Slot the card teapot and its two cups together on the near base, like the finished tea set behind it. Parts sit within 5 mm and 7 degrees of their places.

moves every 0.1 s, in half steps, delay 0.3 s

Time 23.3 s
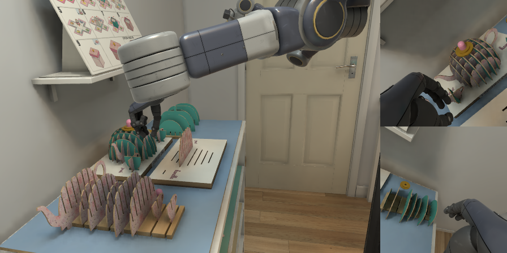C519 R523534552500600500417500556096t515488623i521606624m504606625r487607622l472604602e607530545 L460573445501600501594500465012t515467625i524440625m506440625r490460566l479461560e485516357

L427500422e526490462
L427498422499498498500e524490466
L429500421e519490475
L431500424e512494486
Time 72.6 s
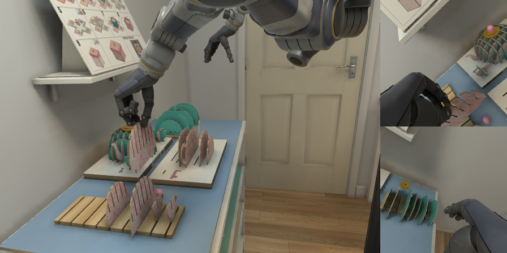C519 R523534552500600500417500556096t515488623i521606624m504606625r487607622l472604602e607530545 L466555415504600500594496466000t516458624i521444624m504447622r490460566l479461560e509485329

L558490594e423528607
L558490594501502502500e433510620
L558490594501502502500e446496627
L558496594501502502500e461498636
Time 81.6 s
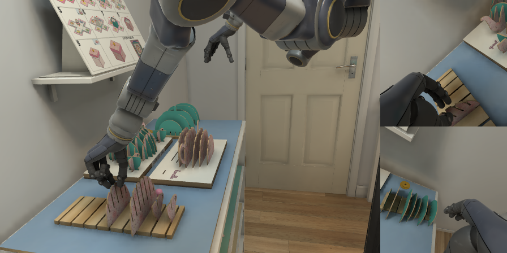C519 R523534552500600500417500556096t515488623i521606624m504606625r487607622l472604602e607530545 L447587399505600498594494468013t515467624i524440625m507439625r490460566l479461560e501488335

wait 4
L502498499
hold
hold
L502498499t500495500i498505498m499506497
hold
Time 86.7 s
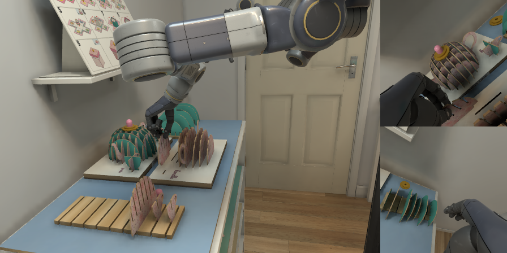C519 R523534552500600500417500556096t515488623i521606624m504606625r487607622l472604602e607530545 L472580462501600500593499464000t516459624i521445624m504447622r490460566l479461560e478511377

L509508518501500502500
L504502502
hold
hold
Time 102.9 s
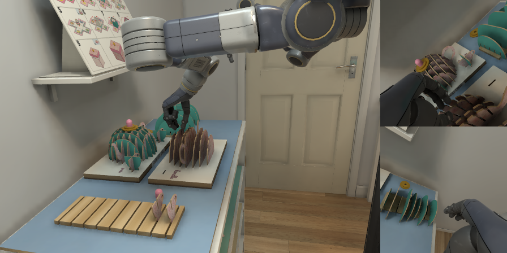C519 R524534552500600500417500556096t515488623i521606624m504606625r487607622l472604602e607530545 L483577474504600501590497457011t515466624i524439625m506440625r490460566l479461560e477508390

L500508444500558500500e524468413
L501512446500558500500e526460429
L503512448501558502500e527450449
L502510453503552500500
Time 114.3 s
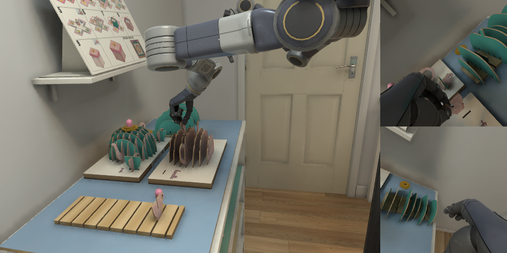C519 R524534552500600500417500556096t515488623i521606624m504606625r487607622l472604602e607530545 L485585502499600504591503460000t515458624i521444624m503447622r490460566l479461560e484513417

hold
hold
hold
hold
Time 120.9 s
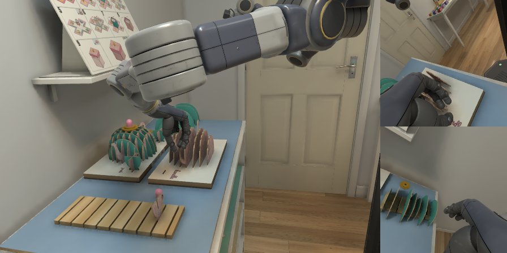C519 R523534552500600500417500556096t515488623i521606624m504606625r487607622l472604602e607530545 L484578429505600502425505435012t515467624i524440626m506440625r490460566l479461560e491513346

L481508429498562501500e485476519
L479508430498560501500e486478518
L479510430498560501500e489486516
L478518431498560501500e491492515
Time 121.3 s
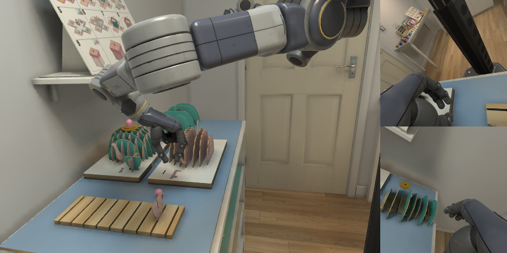C519 R523534552500600500417500556096t515488623i521606624m504606625r487607622l472604602e607530545 L480580414505600501403505475012t515467624i524440626m506440625r490460566l479461560e489511348

L478528439498554501500e493498513
L485536458498538501500e494508512
L493538478500520500500e494512512
L497522490500508500500
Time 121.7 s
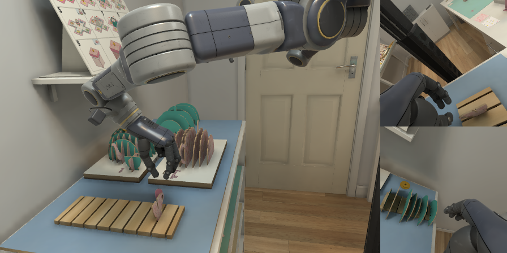C519 R523534552500600500417500556096t515488623i521606624m504606625r487607622l472604602e607530545 L475583399505600499402505519012t515467624i524440626m506440625r490460566l479461560e487508350

L500506497
hold
hold
hold
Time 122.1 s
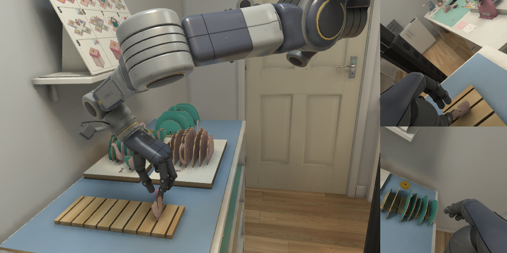C519 R523534552500600500417500556096t515488623i521606624m504606625r487607622l472604602e607531545 L473589394505600498406505533012t515467624i524440626m506440625r490460566l479461560e487510352

hold
L503498500
L502500503
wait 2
L503500498
L503510498
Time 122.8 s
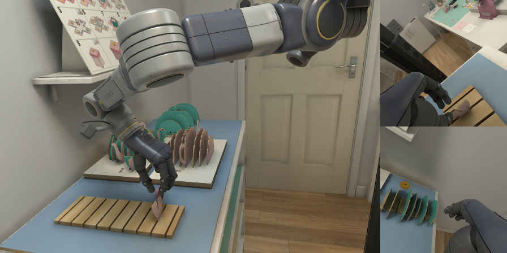C519 R523534552500600500417500556096t515488623i521606624m504606625r487607622l472604602e607530545 L473590395505600498406505532012t515467624i524440626m506440625r490460566l479461560e486510352

L503522498
L502526499502502499500
L502522499
L502520499
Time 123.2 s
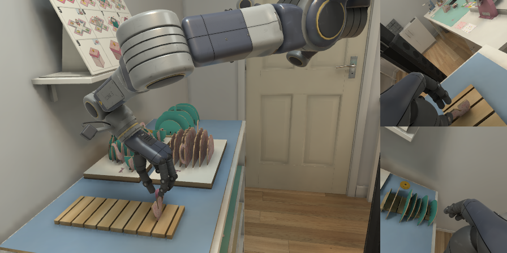C519 R523534552500600500417500556096t515488623i521606624m504606625r487607622l472604602e607530545 L473591395505600498406505532012t515467624i524440626m506440625r490460566l479461560e487511352

L502518499
L504512499
hold
hold
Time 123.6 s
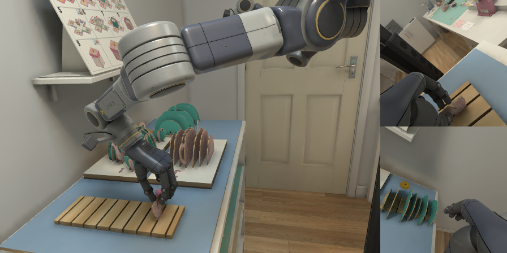C519 R523534552500600500417500556096t515488623i521606624m504606625r487607622l472604602e607530545 L473596395505600499406506533012t515467624i524440626m506440625r490460566l479461560e486514353

hold
Lt501492499i498506498m499506497
hold
Lt501492499i498506498m499506497
Lt501493498i499505498m499505498
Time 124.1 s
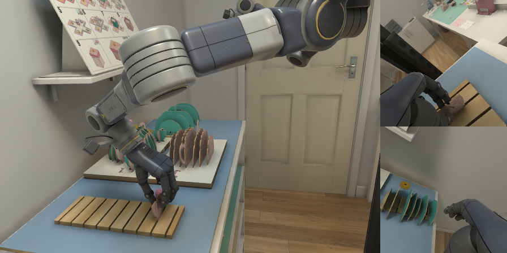C519 R523534552500600500417500556096t515488623i521606624m504606625r487607622l472604602e607530545 L474598395505600499406506533012t515467624i524440625m506440625r490460566l479461560e487515353

Lt501490497i499505498
Lt501489497i499505498m499504499
Lm500505498
Li499505498
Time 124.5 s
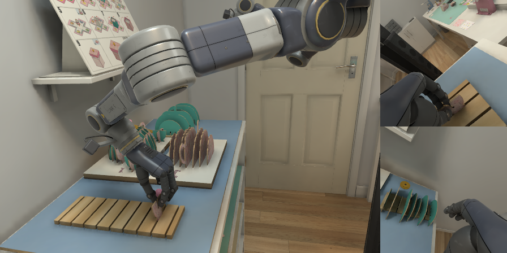C519 R523534552500600500417500556096t515488623i521606624m504606625r487607622l472604602e607530545 L474598395505600499406506533000t516460624i522445624m505446622r490460566l479461560e487515353

Lm501506497
Lt501489496i499506498
hold
hold
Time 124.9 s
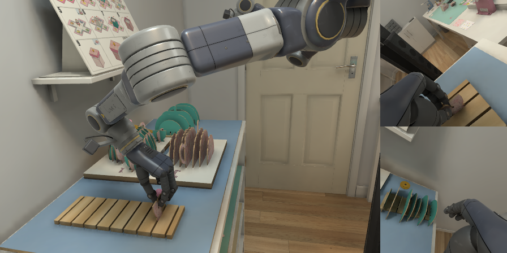C519 R523534552500600500417500556096t515488623i521606624m504606625r487607622l472604602e607530545 L474598395505600499406505533000t515459624i521445624m504447622r490460566l479461560e487515353

hold
hold
hold
L500478500
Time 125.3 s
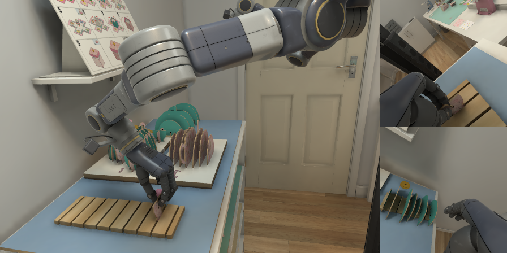C519 R523534552500600500417500556096t515488623i521606624m504606625r487607622l472604602e607530545 L474598395505600499406505533000t516459624i520445624m505447622r490460566l479461560e487515353

L500456500e498474497
L502448499e500466493
L502450499e501468492
L503468500e499484498
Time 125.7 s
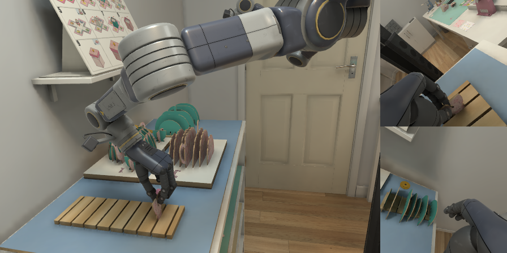C519 R523534552500600500417500556096t515488623i521606624m504606625r487607622l472604602e607530545 L473595395505600499406506533000t516459624i520445624m505447622r490460566l479461560e487514353

hold
hold
L502500499
hold
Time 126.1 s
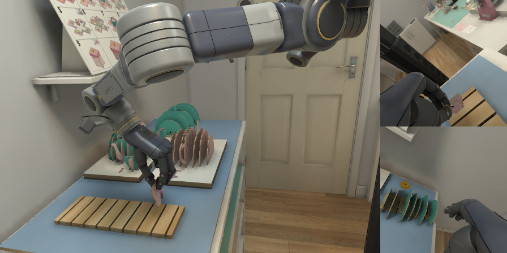C519 R524534552500600500417500556096t515488623i521606624m504606625r487607622l472604602e607531545 L473586395505600499406505533000t516459624i520445624m505447622r490460566l479461560e487508351

hold
L502498503501490502500
L501500512501478502500
L499500518500466500500
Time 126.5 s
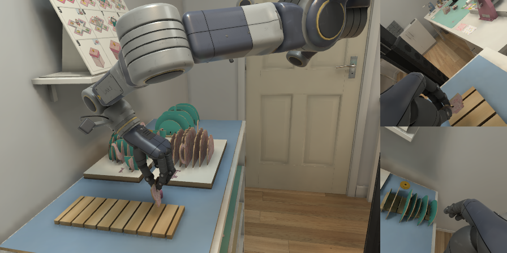C519 R523534552500600500417500556096t515488623i521606624m504606625r487607622l472604602e607531545 L473586395505600499406506533000t516459624i520445624m505447622r490460566l479461560e487508351

L500500523498454501500
L501502527500446503500e509514488
L500502530501442502500e512510483
L500500530501442502500e514512482
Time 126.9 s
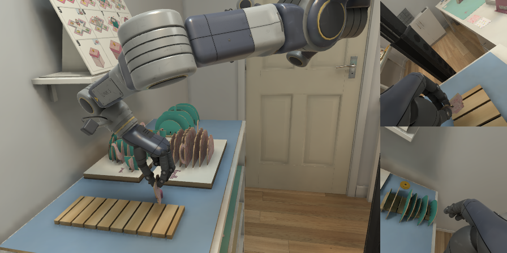C519 R523534552500600500417500556096t515488623i521606624m504606625r487607622l472604602e607531545 L473586398505600500401505514000t516459624i520445624m505447622r490460566l479461560e487510350

L500500530500442503500e519510475
L502500532498442501500e520510474
L502502532500442500500e520514477
L500502530500442500500e522512476
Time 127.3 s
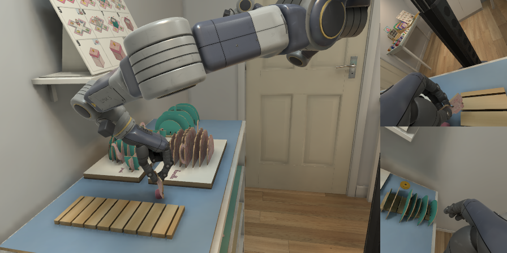C519 R523534552500600500417500556096t515488623i521606624m504606625r487607622l472604602e607530545 L473587405503600501404504471000t516459624i520445624m505447622r490460566l479461560e490513346

L500500530500442503500e523508475
L500500530498442501500e523504475
L500500530500442500500e523500475
L503502530500442500500e520500480
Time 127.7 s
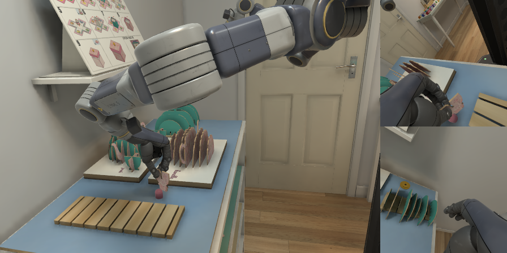C519 R523534552500600500417500556096t515488623i521606624m504606625r487607622l472604602e607530545 L472588411503600501426503432000t516459624i520445624m505447622r490460566l479461560e495515341

L500500530498442501500e517494482
L500500530498442501500e510486487
L500500530500442500500e502476493
L499500531500440500500e493462500
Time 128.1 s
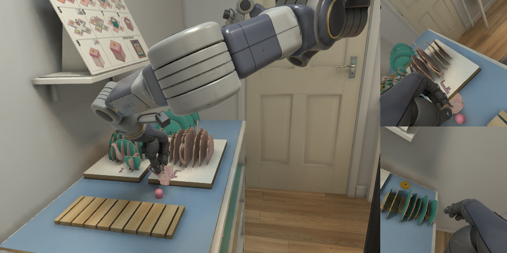C519 R523534552500600500417500556096t515488623i521606624m504606625r487607622l472604602e607530545 L472588418502600501463502407000t516459624i520445624m505448622r490460566l479461560e500515335

L499502531497440500500e477440515
L501500527500450500500e464422535
L501498522500462500500
L501500517500468500500e467436548
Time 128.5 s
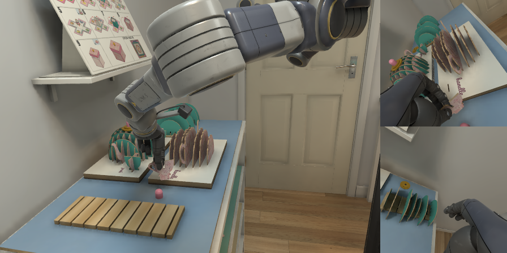C519 R523534552500600500417500556096t515488623i521606624m504606625r487607622l472604602e607531545 L471589425502600500506500400000t516459624i520445624m505448622r490460566l479461560e501509334

L502500516502468499500e480476530
L503500518500466497500e498534497
L503500520500462497500
L497500520500456500500
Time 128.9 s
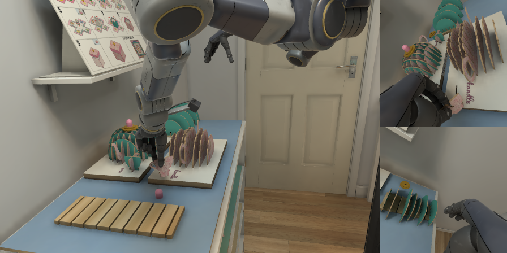C519 R523534552500600500417500556096t515488623i521606624m504606625r487607622l472604602e607530545 L471589430502600500534499406000t516459624i520445624m505448622r490460566l479461560e493493342

L497500525498448501500
L496500528500444500500
L496500531500442500500e488578540
L499500528499446498500
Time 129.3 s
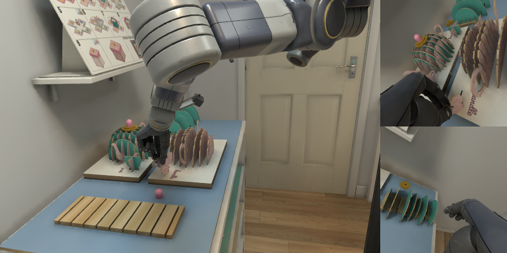C519 R523534551500600500417500556096t515488623i521606624m504606625r487607622l472604602e607530545 L471589434503600501561498421000t516459624i520445624m505448622r490460566l479461560e494506340

L501506522499460498500
L501512514500472500500
L502510506500486500500
hold
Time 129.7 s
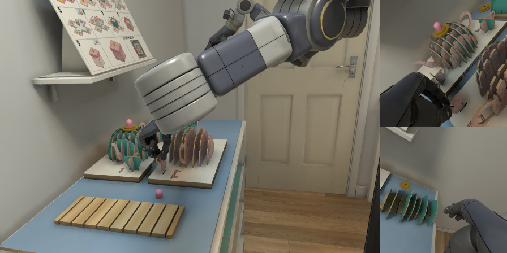C519 R523534552500600500417500556096t515488623i521606624m504606625r487607622l472604602e607531545 L471589441504600502587497451000t516459624i520445624m505448622r490460566l479461560e493524347

L500500497498500501500
hold
hold
L503502500
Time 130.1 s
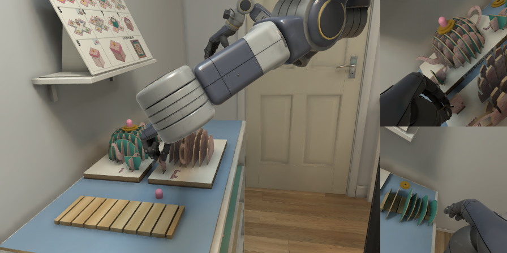C519 R523534552500600500417500556096t515488623i521606624m504606625r487607622l472604602e607530545 L471591442504600502591497460000t516459624i520445624m505448622r490460566l479461560e492529351

L503506500
L503510500
L502510499
hold
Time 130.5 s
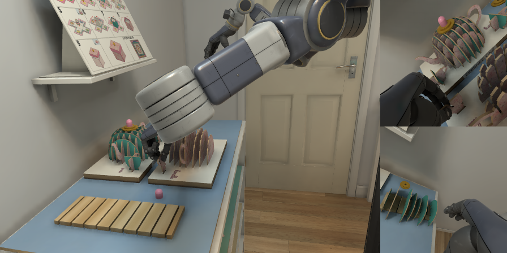C519 R523534552500600500417500556096t515488623i521606624m504606625r487607622l472604602e607530545 L471592442504600502591497460000t516459624i520445624m505448622r490460566l479461560e492529352

hold
hold
L503508498
L503516498
L502512499
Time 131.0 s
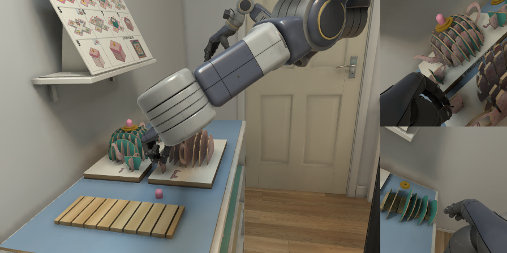C519 R523534552500600500417500556096t515488623i521606624m504606625r487607622l472604602e607530545 L470594442504600502591497459000t516459624i520445624m505448622r490460566l479461560e492530352

hold
hold
hold
Lt499504499i499497500m500496501
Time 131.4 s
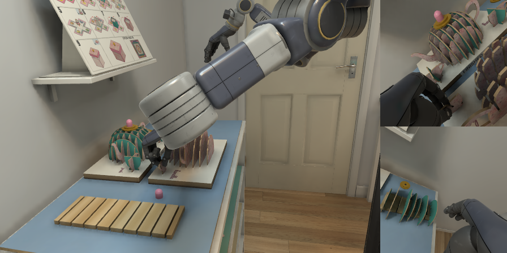C519 R523534552500600500417500556096t515488623i521606624m504606625r487607622l472604602e607530545 L471596442504600501591497459000t516459624i520445624m505448622r490460566l479461560e493532352

Lt500502499
Lt501502499i499497500m500496501
Lt500504500i500497500m500495501
Lt499504501i501498501m500497502
Lt498503501m500499501
